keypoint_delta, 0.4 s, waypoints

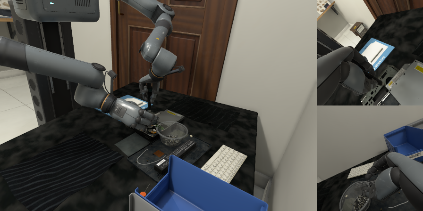R -1 326 570, 72 50 48, 56 -1 -83, 9, tips 17 29 123, 25 64 125, 6 44 75, -13 40 67. L -13 348 778, 0 100 1, 59 0 -80, 8, tips 17 -33 123, 24 -58 124, 6 -58 124, -14 -43 56. Base. Camera 960, 3 44 90, 100 -7 0

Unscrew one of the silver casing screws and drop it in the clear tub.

R500500500502500496497500504t500500500i500500500m500499500r500501500 L502502502495500506502500491t505463482i498523488m500516491r500500500 B500500500
